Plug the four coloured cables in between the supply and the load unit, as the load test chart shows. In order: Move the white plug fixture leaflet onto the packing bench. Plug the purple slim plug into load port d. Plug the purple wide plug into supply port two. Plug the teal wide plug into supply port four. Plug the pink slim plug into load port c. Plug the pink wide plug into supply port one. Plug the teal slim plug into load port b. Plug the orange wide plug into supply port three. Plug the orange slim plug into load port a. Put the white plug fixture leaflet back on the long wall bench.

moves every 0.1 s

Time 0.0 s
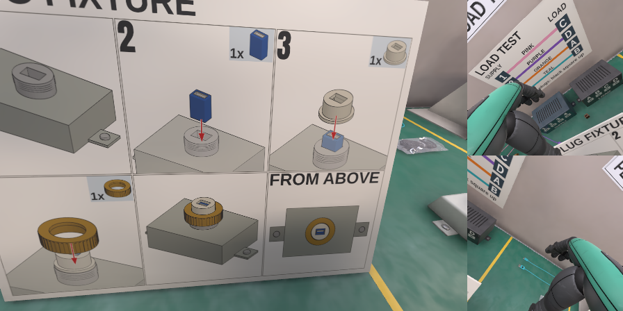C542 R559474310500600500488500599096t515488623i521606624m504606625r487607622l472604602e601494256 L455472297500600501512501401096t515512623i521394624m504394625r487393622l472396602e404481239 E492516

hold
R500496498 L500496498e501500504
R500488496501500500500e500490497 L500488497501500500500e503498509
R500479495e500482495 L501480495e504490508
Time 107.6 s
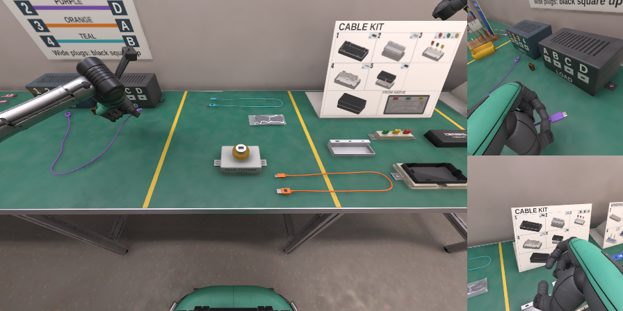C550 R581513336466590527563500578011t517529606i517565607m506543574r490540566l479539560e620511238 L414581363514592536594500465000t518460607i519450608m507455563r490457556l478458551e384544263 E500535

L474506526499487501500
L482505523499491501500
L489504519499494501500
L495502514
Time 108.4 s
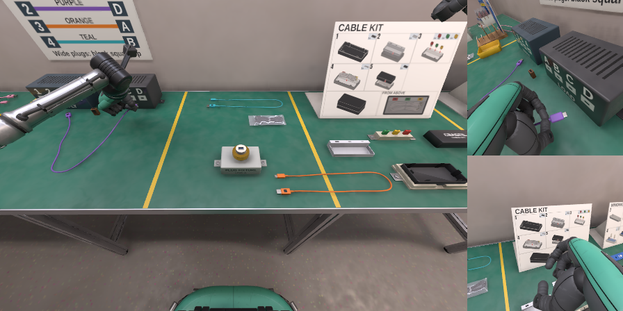C550 R581514336466590527563500578011t517529606i517565607m506543574r490540566l479539560e620511238 L407584374509593536597500476000t518461607i520450608m507454562r490457555l478458550e393545272 E500535

hold
Ll501500501
Lr500500501
L500499500m500501501
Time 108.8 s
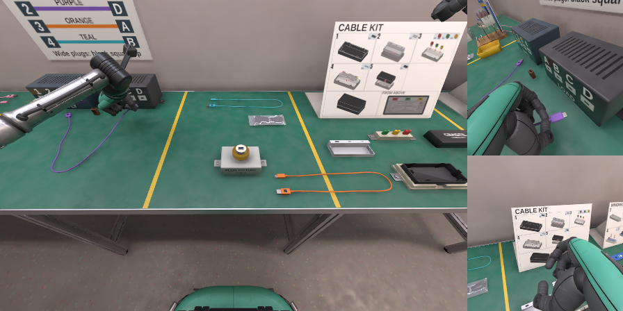C550 R581514336466590527563500578011t517529606i517565607m506543574r490540566l479539560e620511238 L407584374509593536597500476000t518461607i519450609m507454562r490456555l478458551e393545272 E500535

hold
hold
hold
L501499503501500500500
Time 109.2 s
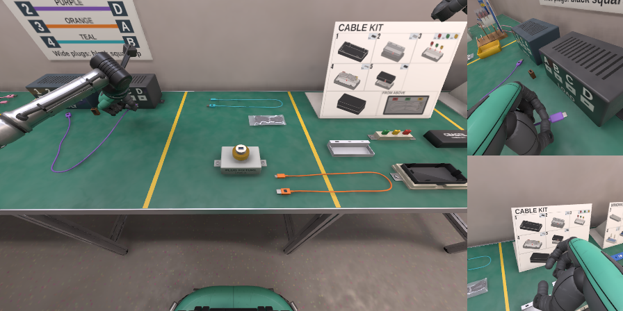C550 R581514336466590527563500578011t517529606i517565607m506543574r490540566l479539560e620511238 L407584374509593536597500476000t518461607i519450609m507455563r490456556l478458551e393545272 E500535

L502499507502500500500
L503499512503500499500
L503500514503500499500
L503500513503500499500
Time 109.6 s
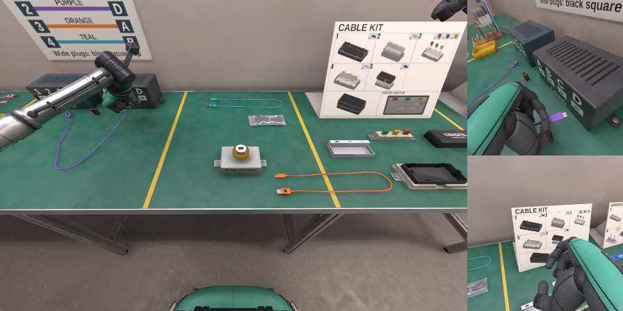C550 R581514336466590527563500578011t517529606i517565607m506543574r490540566l479539560e620511238 L408584380510591539597500476000t518461607i519450609m507455563r490456556l478458551e396545274 E500535

L502500510503500500500
L501499505
hold
hold
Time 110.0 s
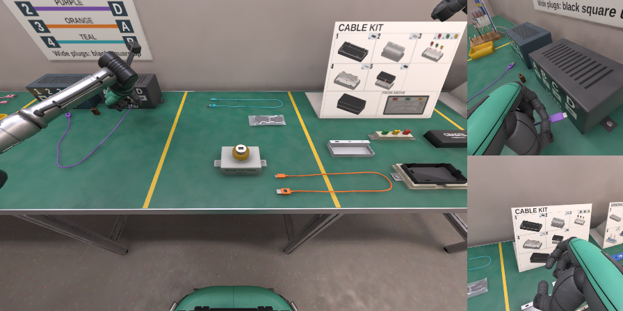C550 R581514336466590527563500578011t517529606i517565607m506543574r490540566l479539560e620511238 L409583382510591541597500476000t518461607i519450609m507455563r490456556l478458551e397545275 E500535

hold
L500501500499499500500
hold
L500501499499498500500
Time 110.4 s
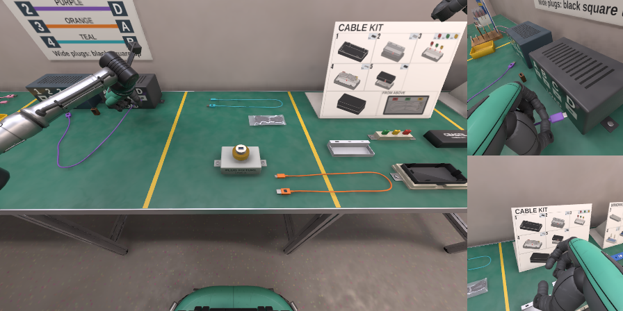C550 R581514336466590527563500578011t517529606i517565607m506543574r490540566l479539560e620511238 L408584382509591541597500477000t518461607i519450609m507455563r490456556l478458551e398545276 E500535

L500501499499498500500
hold
hold
hold
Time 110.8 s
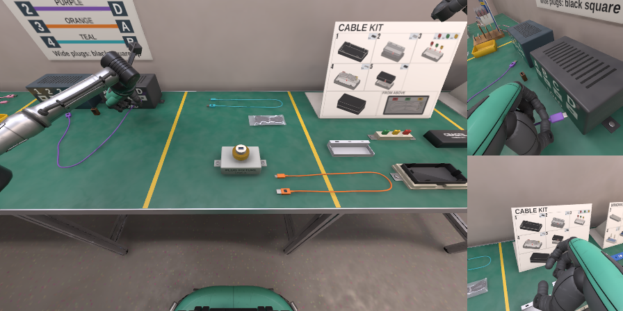C550 R581514336466590527563500578011t517529606i517565607m506543574r490540566l479539560e620511238 L408584381509591540598500479000t518461607i519450609m507455563r490456556l478458551e398545276 E500535

L500499502
L500499505
L500499506
L500499505
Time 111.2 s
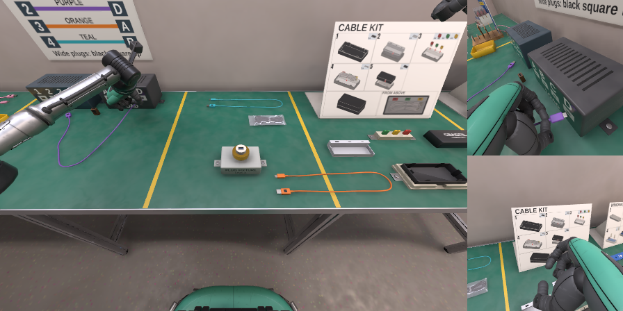C550 R581514336466590527563500578011t517529606i517565607m506543574r490540566l479539560e620511238 L408584383509591540598500479000t518461607i519450609m507455563r490456556l478458551e400545277 E500535

L501499504500498500500
L502499503500496500500
L502499502500493500500
L504499501500491500500i502511492
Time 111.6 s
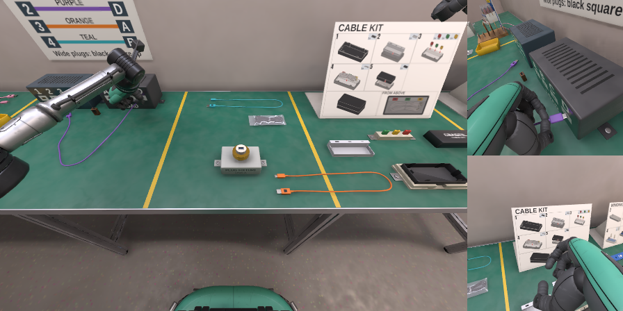C550 R581514336466590527563500578011t517529606i517565607m506543574r490540566l479539560e620511239 L409584384506591540599500486000t518461607i519450609m507455563r490456556l478458551e403545280 E500535

L504500501500489500500t502487492i503512491
L505500501500489500500t502485491i503514489
L505500502500489500500t502483489i503515487
L504500502500490500500t503482488i504517486
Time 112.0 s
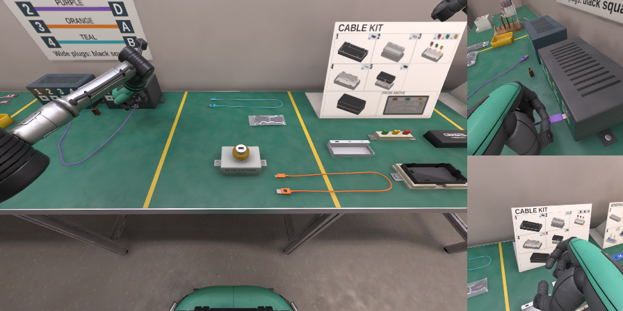C550 R581514336466590527563500578011t517529606i517565607m506543574r490540566l479539560e620511239 L410584384500591540600499502000t518460607i519450608m507455563r490456556l478458551e409545283 E500535

L503500502500493500500t503480487i504518485
hold
hold
L502500503501499496500
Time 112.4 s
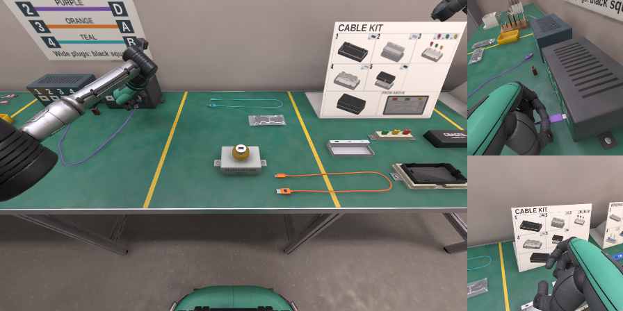C550 R580514336466590527563500578011t517529606i517565607m506543574r490540566l479539560e620511239 L411584384498591540600499506000t518460607i519450608m507455563r490456556l478458551e412544285 E500535

L502500503502498492500e498496500
L502501504502498490500
L502500505501498491500
L502501506501498494500t503481486
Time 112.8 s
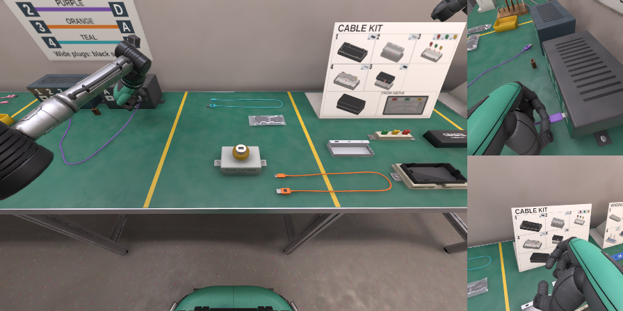C550 R581513336466590527563500578011t517529606i517565607m506543574r490540566l479539560e620511239 L411584385508590542599487509000t517460607i519450608m507455563r490456556l478458551e411544285 E500535

L502501507501498498500
L501502508501498500500
L501501509501499500500
hold
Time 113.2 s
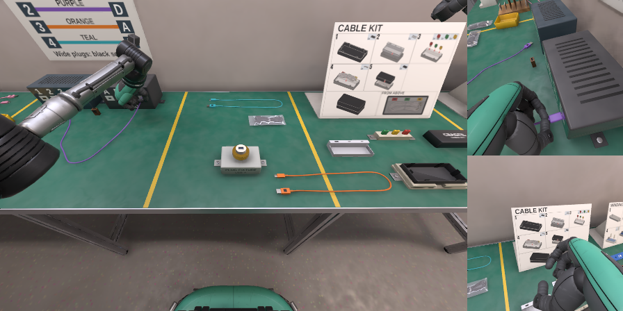C550 R581513336466590527563500578011t517529606i517565607m506543574r490540566l479539560e620511239 L412584386508590544598485512000t517460607i519450608m507455563r490456556l478458551e413543286 E500535

hold
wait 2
Lt503483488i504516487m500500501r500501501l501501501
L501501504t501492494i501506494m500502503r500502504l501502503
L501501503t500503499i499494499m500501506r500502507l501502506
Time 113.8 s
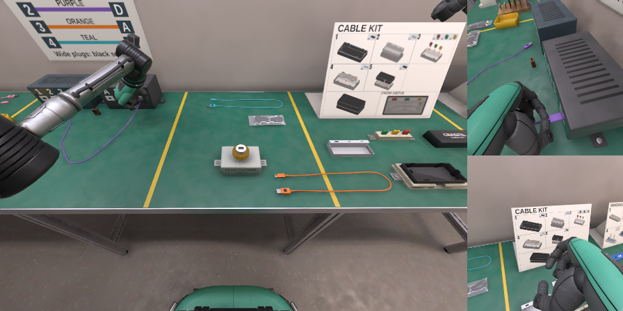C550 R581513336466590527563500578011t517529606i517565607m506543574r490540566l479539560e620511239 L412584386508590544598485512000t518460606i520449608m507456564r490458557l479459552e413543286 E500535

L500500502t500507500i499490500m500502508r500502508l501502507
L500498501t499508501i497489501m500501507
L499497498t500508502i498491502m500499506r500501503
L499493496t500504501i498495501r500500502l500500501
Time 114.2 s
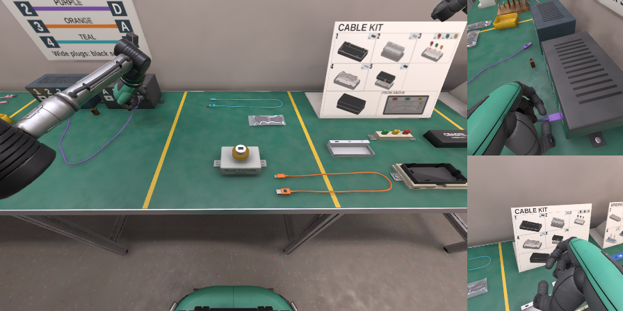C550 R581514336466590527563500578011t517529606i517565607m506543574r490540566l479539560e620511238 L411583386508589544598485512004t518467606i519438608m507458573r490460565l479461559e412543284 E500535

L499487493t500501500i499500500r500500501l500500501
L499480488t500499500i500502500
L499475484500502500500
L499473482500506501500t500499500
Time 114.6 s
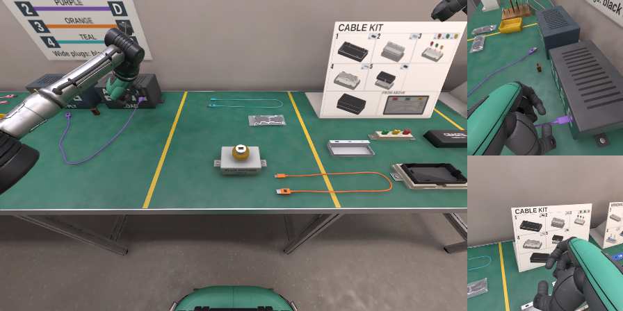C550 R581514336466590527563500578011t517529606i517565607m506543574r490540566l479539560e620511238 L411576381509589544598485511006t518468607i518438608m507456574r490460566l479461560e406542282 E500535

L499473482500509501500
L499476484500513502500
L499479486500516502500e476493484
L499484488500516502500
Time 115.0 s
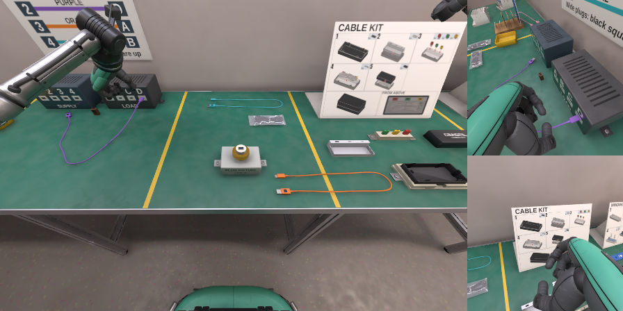C550 R581514336466590527563500578011t517529606i517565607m506543574r490540566l479539560e620511238 L411566374513590543599488493005t518467606i518438608m507456574r490460566l479461560e396540276 E500535

L500487490500514502500
L500491492500511501500
L500494495500507501500
L499497497
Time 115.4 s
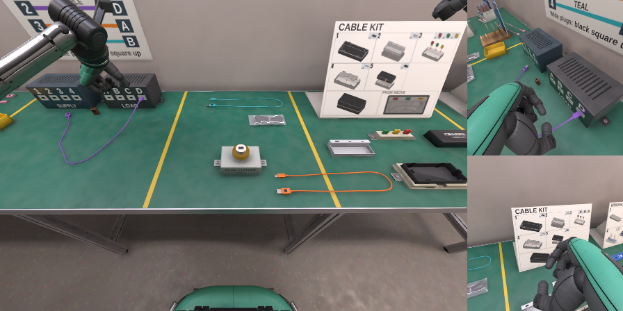C550 R581513336466590527563500578011t517529606i517565607m506543574r490540566l479539560e620511239 L411562371518590540597491477005t518467606i518438608m507456574r490460566l479461560e391539271 E500535

L500499499500501500500
hold
hold
B501501500
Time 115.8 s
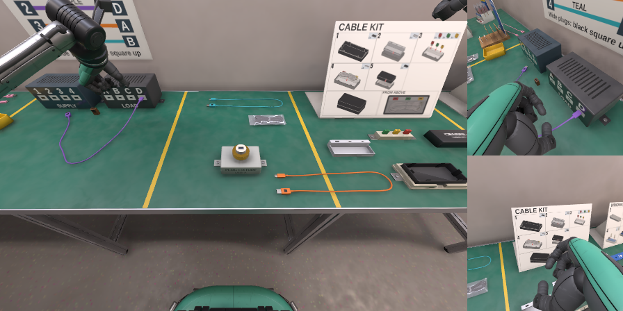C550 R581513336466590527563500578011t517529606i517565607m506543574r490540566l479539560e620511238 L411562371518590540597491476005t518467606i518438608m507456574r490460566l479461560e390539271 E500535

B505508500
B513521500
B521533500
B526540500
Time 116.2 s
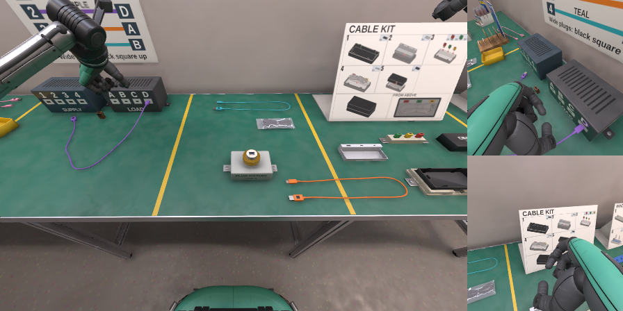C550 R581513336466590527563500578011t517529606i517565607m506543574r490540566l479539560e622511237 L411561371518590540597491477005t518467606i518438608m507456574r490460566l479461560e392539270 E500535

B527541500
B523535499
B515523499
hold
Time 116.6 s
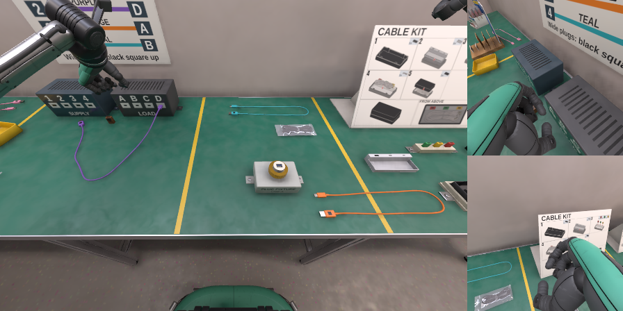C550 R580513336467590527563500578011t517529606i517565607m506543574r490540566l479539560e621511237 L411562370519590540597490477005t518467606i518438608m507456574r490460566l479461560e392539269 E500535

hold
hold
hold
hold
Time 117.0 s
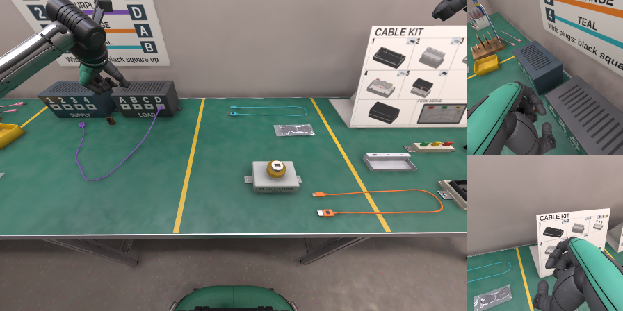C550 R581513336466590527563500578011t517529606i517565607m506543574r490540566l479539560e620511238 L411562371518590540597491477005t518467606i518438608m507456574r490460566l479461560e390539271 E500535

hold
hold
hold
hold
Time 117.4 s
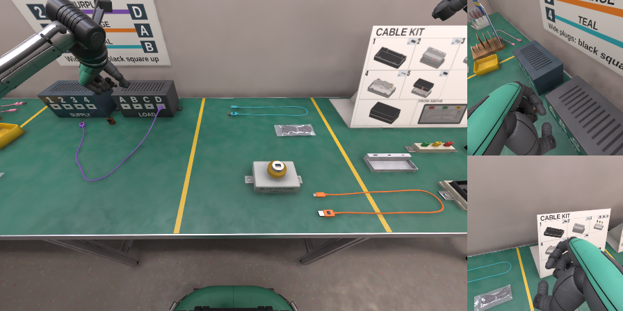C550 R580513336466590527563500578011t517529606i517565607m506543574r490540566l479539560e620511239 L411561371518590540597491477005t518467606i518438608m507456574r490460566l479461560e390539271 E500535

hold
L496501499500498500500t500502500i500499500
L492501498500495500500t500504500i500496500
L486501496501492501500t500504500
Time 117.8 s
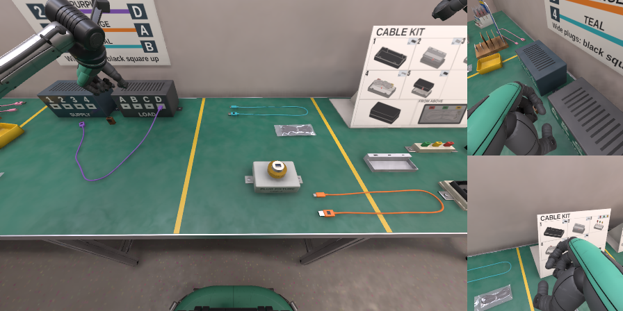C550 R581513336466590527563500578011t517529606i517565607m506543574r490540566l479539560e620511238 L409562370516590541598491481008t518470606i518436608m507456574r490460566l479461560e390539270 E500535

L480502494501488502500
L474504493501485502500
L470505492500483502500
L469505492500482502500
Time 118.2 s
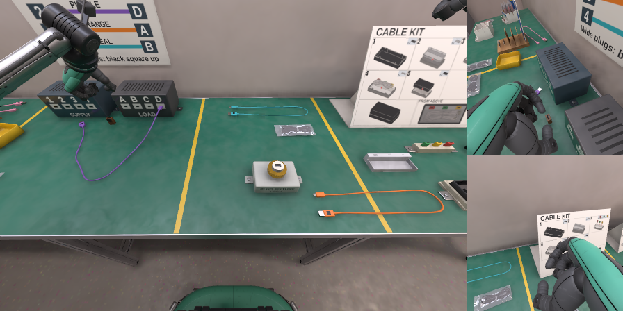C550 R581513336466590527563500578011t517529606i517565607m506543574r490540566l479539560e620511238 L397564367504590544600494503011t518471606i518434608m507456574r490460566l479461560e389539269 E500535

L469505492501481502500
L470505492501481502500
L470506492500481502500e502498502
L472511493500482502500
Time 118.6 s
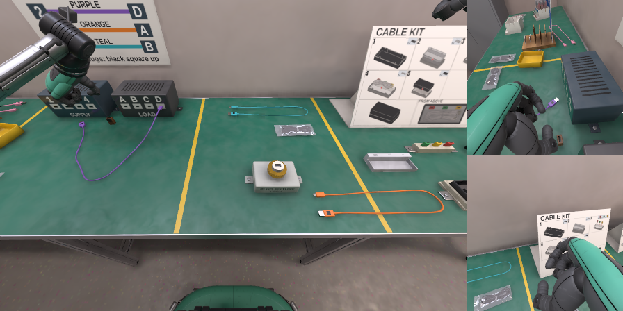C550 R581513336466590527563500578011t517529606i517565607m506543574r490540566l479539560e620511238 L385566365492589544596495527011t518471606i518434608m507456574r490460566l479461560e390540270 E500535

L473516494500482503500
L475525494500482503500
L478529495500482502500
L482530496500483502500
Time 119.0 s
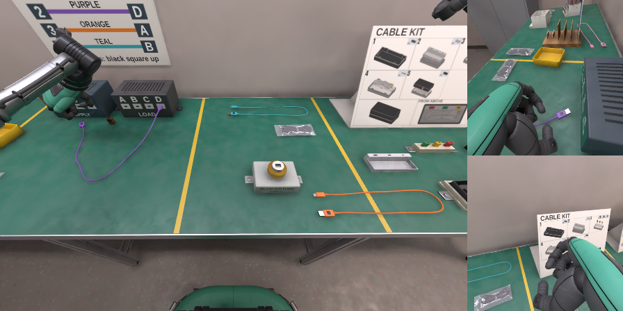C550 R581513336466590527563500578011t517529606i517565607m506543574r490540566l479539560e620511238 L373577362477589540584498553011t518471606i518434608m507456574r490460566l479461560e393542272 E500535

L485526496500486502500
L489519497500490502500
L493512498500493501500
L498506499
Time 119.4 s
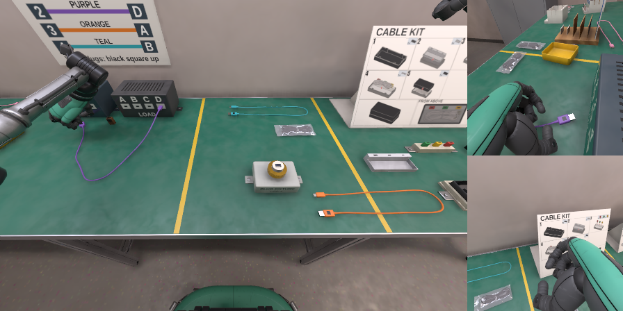C550 R581513336466590527563500578011t517529606i517565607m506543574r490540566l479539560e620511238 L369585361470588536576500565011t518471606i518434608m507456574r490460566l479461560e397545275 E500535

hold
hold
hold
L496503501500502500500
L492508503500504500500
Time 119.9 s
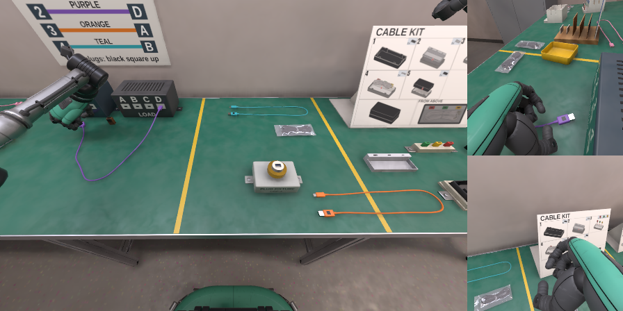C550 R581513336466590527563500578011t517529606i517565607m506543574r490540566l479539560e620511238 L368586361470588536578500563011t518471606i518434608m507456574r490460566l479461560e397545275 E500535

L490512504499506500500
L490514504500506500500
L493514503500504500500
L498512501
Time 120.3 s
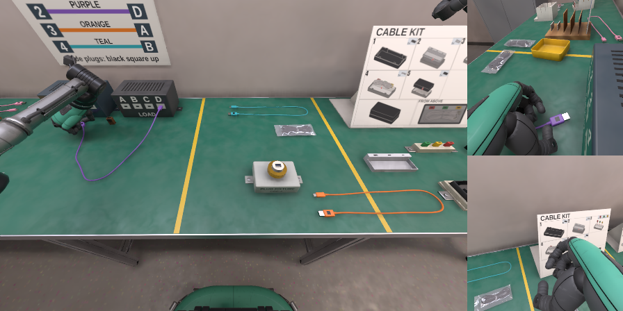C550 R581513336466590527563500578011t517529606i517565607m506543574r490540566l479539560e620511238 L364592363473589538582500558011t518471606i518434608m507456574r490460566l479461560e397547274 E500535

L501510500
L500510499
L500508500
L500506500
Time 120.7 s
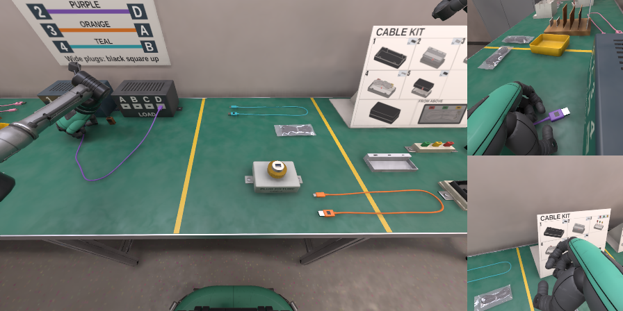C550 R581513336466590527563500578011t517529606i517565607m506543574r490540566l479539560e620511238 L365596363473588538582500558011t518471606i518434608m507456574r490460566l479461560e398549274 E500535

hold
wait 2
L500500500t500497500i500503499
Lt500495500i500506500
hold
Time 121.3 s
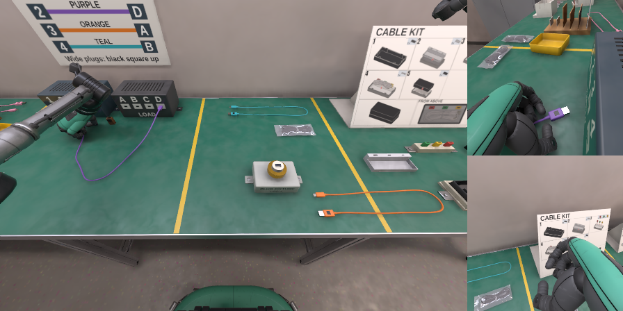C550 R581513336466590527563500578011t517529606i517565607m506543574r490540566l479539560e620511238 L365596363473588538582500558006t518468606i518438608m507456574r490460566l479461560e398549275 E500535

Li500505500
Li501505500
Lt500499500i501505500
Lt500498500i501505500
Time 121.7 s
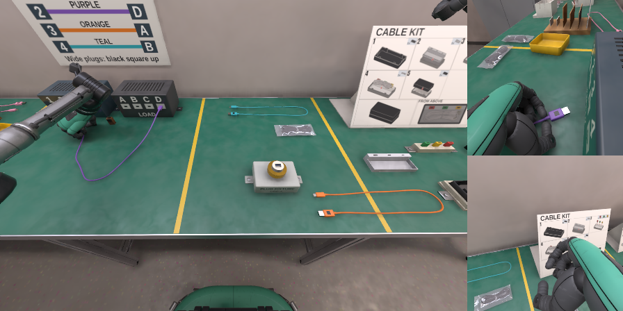C550 R581513336466590527563500578011t517529606i517565607m506543574r490540566l479539560e620511238 L365596363473588538582500558001t518466606i519444608m507456574r490460566l479461560e398549275 E500535

Lt500497500i501505500
Lt499496500i500505499
Li500505499
Lt499497500i500505499
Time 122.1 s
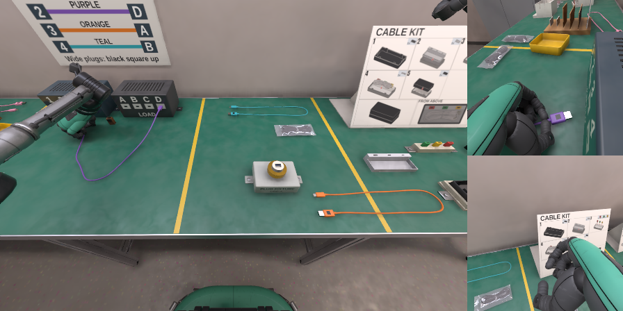C550 R581513336466590527563500578011t517529606i517565607m506543574r490540566l479539560e620511238 L365596363473588538582500558000t518463607i519449608m507456574r490460566l479461560e398549275 E500535

L500498500t500496500
L500494500e497494500
L500486500t500496497i501505496e496491500
L499479499t501489493i502511492m500500497r500500497l500500498
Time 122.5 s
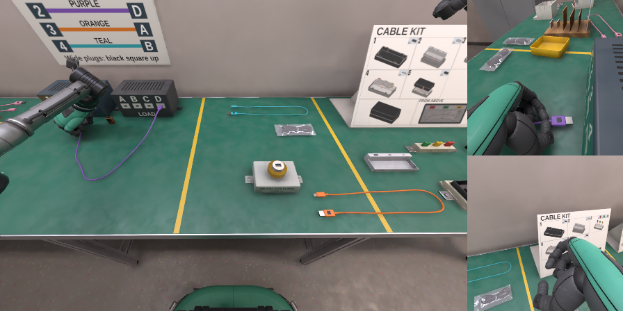C550 R581513336466590527563500578011t517529606i517565607m506543574r490540566l479539560e620511238 L365592363473588538582500558000t518462607i519449609m507456574r490460566l479461560e397547274 E500535

L500478499t502483489i504516487
L500483499t502481488i504517486m500500497r500500497l501500497
L500490500i504517486m500500497r500500497l501499497
L500496501m500500497
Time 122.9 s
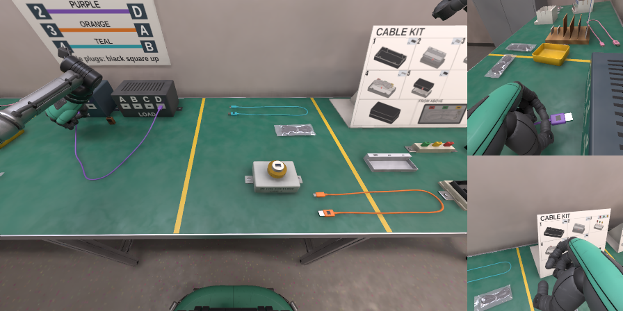C550 R580513336466590527563500578011t517529606i517565607m506543574r490540566l479539560e620511238 L364586363473588538582500558000t518461607i519450608m507456570r490460562l479460556e396545274 E500535

Lt502481487m500500497r500500497l500500498
Li504518485m500500497r500500497l500500498
Lm500500497l500500498
Lm500500497r500499497l500499498
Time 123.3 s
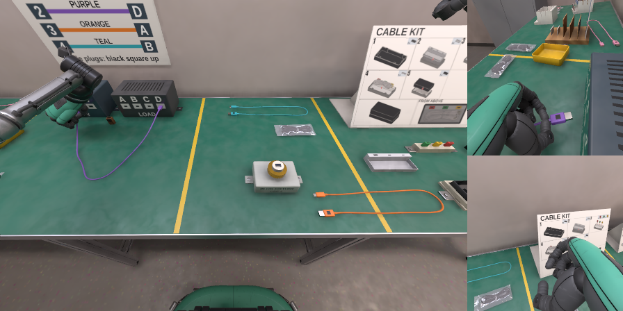C550 R581513336466590527563500578011t517529606i517565607m506543574r490540566l479539560e620511238 L365586363473588538582500558000t518461607i520450608m507456567r490460559l479460554e396545274 E500535

Lm500500497l500499498
Lm500500497r500499498l500499498
Lm500499498r500499498
Ll500499499
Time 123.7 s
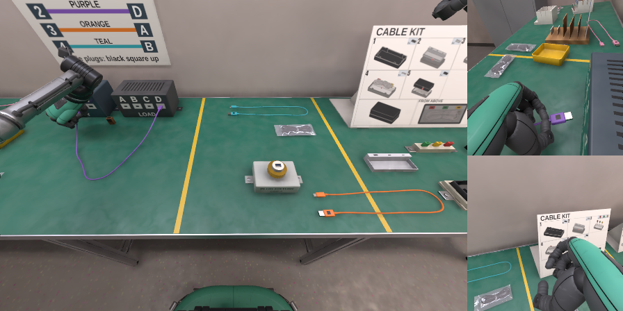C550 R581513336466590527563500578011t517529606i517565607m506543574r490540566l479539560e620511238 L365586363473588538582500558000t518461607i520451608m507455563r490458556l478459551e396545274 E500535

Lr500499499
L499497498r500498499
L497493495499500499500
L493489490498501499500
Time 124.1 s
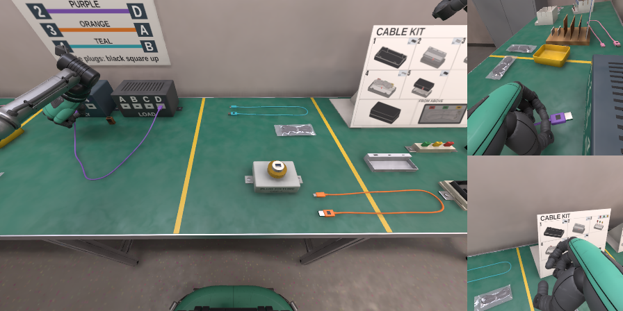C550 R581513336466590527563500578011t517529606i517565607m506543574r490540566l479539560e620511238 L364584362474589537582500558000t518461607i520451608m507455563r490457555l478458551e395544274 E500535

L488486484498502498500
L484489478497503497500
L481494473496504497500
L482500476496504497500
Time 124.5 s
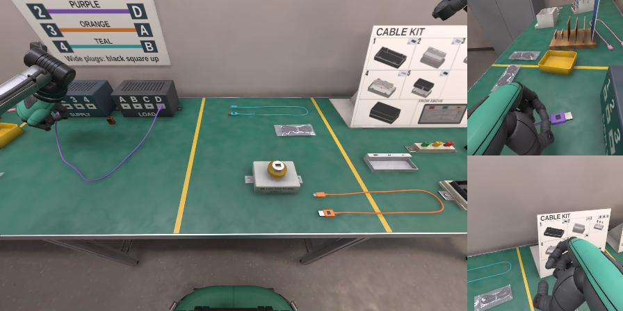C550 R581513336466590527563500578011t517529606i517565607m506543574r490540566l479539560e620511238 L357581352478591534584500554000t518461607i520451608m507455563r490457555l478458551e387543266 E500535

L484505484496503497500
L489507496
L494507504498500499500
L499505508
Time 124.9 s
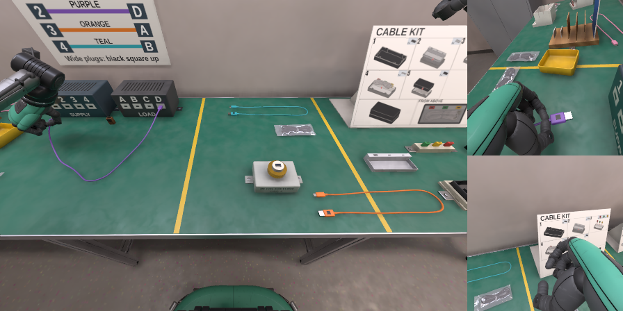C550 R581513336466590527563500578011t517529606i517565607m506543574r490540566l479539560e620511238 L353584351481593531585500552000t518461607i520451608m507455563r490457555l478458551e385543263 E500535

L500502507
L500500505
hold
hold
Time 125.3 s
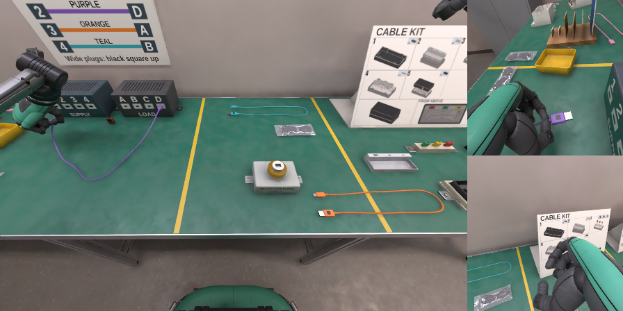C550 R581513336466590527563500578011t517529606i517565607m506543574r490540566l479539560e620511238 L353584353481593531585500552000t518461607i520451608m507455563r490457555l478458551e387543266 E500535

hold
hold
L500500503501501500500
L499500506
